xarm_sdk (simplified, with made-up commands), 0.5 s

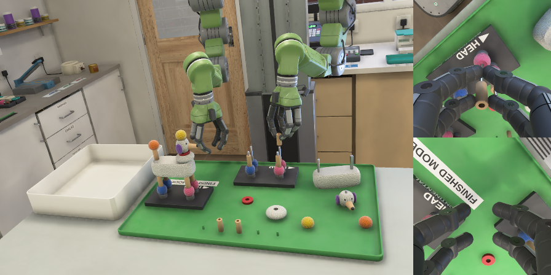R 415 -140 131, 0 0 -100, -71 71 0, 22, tips 19 -19 146, 18 19 147, -18 19 146, -18 -19 146. L 362 80 149, 13 -12 -98, 65 76 0, 0, tips 18 7 146, 18 -6 146, -18 -14 146, -18 14 146. Base. Camera 1462 265 647, -85 -34 -40, -31 94 -15
right.set_servo_cartesian([415.4, -139.8, 131.4, -180.0, 0.0, -134.9])
right.set_gripper_position(147)
right.move_thumb(18.6, -19.0, 146.1)
right.move_index(18.4, 18.8, 146.7)
right.move_middle(-18.4, 19.2, 146.2)
right.move_ring(-18.4, -18.5, 146.4)
left.set_servo_cartesian([362.5, 79.7, 148.7, -179.8, 10.0, 139.4])
left.set_gripper_position(0)
left.move_thumb(18.3, 6.7, 145.9)
left.move_index(18.4, -6.2, 146.2)
left.move_middle(-18.4, -13.8, 146.3)
left.move_ring(-18.4, 13.8, 146.5)
base.move(0.0, 0.0, 0.0)

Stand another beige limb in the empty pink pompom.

right.set_servo_cartesian([415.6, -139.9, 131.6, -179.9, 0.0, -134.9])
right.set_gripper_position(148)
right.move_thumb(18.6, -19.1, 146.1)
right.move_index(18.4, 18.7, 146.7)
right.move_middle(-18.4, 19.4, 146.1)
right.move_ring(-18.4, -18.5, 146.3)
left.set_servo_cartesian([362.5, 79.5, 135.0, -179.8, 10.1, 139.4])
left.move_thumb(18.3, 4.1, 144.7)
left.move_index(18.4, -1.5, 144.4)
left.move_middle(-18.4, -9.6, 145.1)
left.move_ring(-18.4, 9.6, 145.2)
base.move(0.2, -0.1, 0.0)
